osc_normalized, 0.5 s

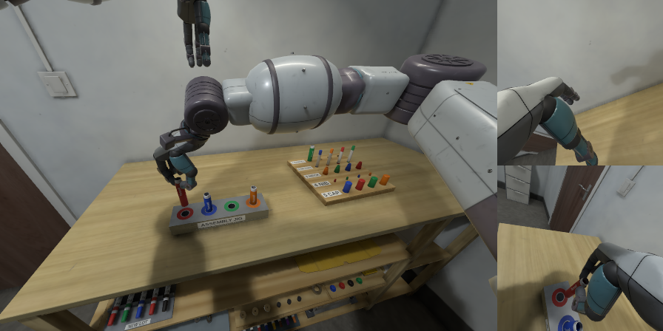R 675 -16 972, -1 0 -100, 81 59 0, 7, tips 24 37 133, 27 74 135, 9 55 82. L 819 -144 1276, 0 0 -100, -100 0 0, 119, tips 22 14 152, 30 -130 154, 6 -130 154. Base. Camera 257 -37 1261, 78 -35 -52, -41 -91 0

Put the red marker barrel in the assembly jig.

[-0.087, 0.024, -0.122, 0.000, 0.000, 0.000, 1.00, 0.000, 0.000, 0.000, 0.000, 0.000, 0.000, 0.000, 0.000, 0.000, 0.000, 0.000, 0.000, 0.000, 0.000, 0.000, -1.00, 0.000, 0.000, 0.000, 0.000, 0.000, 0.000, 0.000, 0.000, 0.000, 0.000, 0.000, 0.000]
